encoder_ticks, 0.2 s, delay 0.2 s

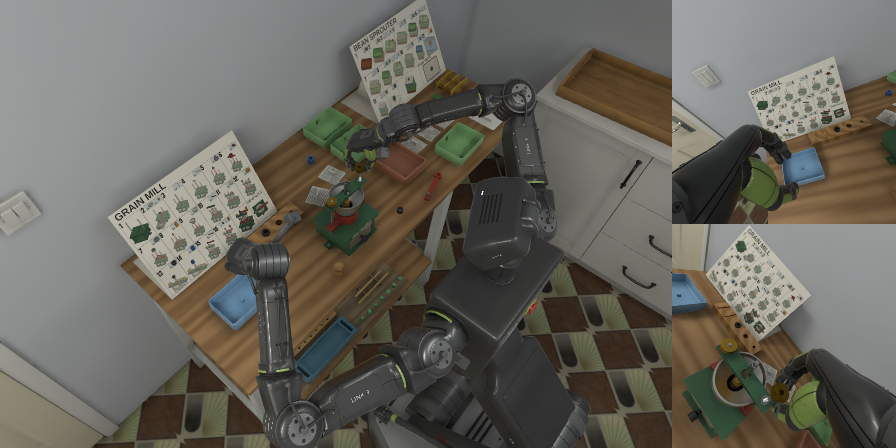R joints 128 40 -108 105 -87 63 -133, 499 -111 244, 0 0 -100, 94 34 0, 20, tips 15 30 124, 24 66 125, 6 64 125, -10 43 56, -22 42 51. L joints 130 73 -92 108 95 -85 52, 441 316 317, 4 -26 -97, -99 -17 0, 33, tips 15 -23 125, 24 -71 126, 6 -70 125, -10 -40 66, -21 -39 60. Torso joints 335. Base. Camera -94 633 1287, 40 -43 -81, -74 -67 -1
3500,2501,822,3244,1057,2769,537,20,15,30,124,24,66,125,6,64,125,-10,43,56,-22,42,51,3523,2873,1005,3279,3124,1076,2644,33,15,-23,125,24,-71,126,6,-70,125,-10,-40,66,-21,-39,60,335,0,0,2048

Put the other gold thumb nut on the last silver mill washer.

3487,2505,816,3260,1036,2755,551,5,17,48,118,22,57,123,6,55,122,-10,43,56,-21,42,51,3524,2874,1005,3280,3124,1076,2644,33,14,-23,125,24,-71,126,6,-71,125,-10,-40,66,-21,-39,60,335,0,0,2048
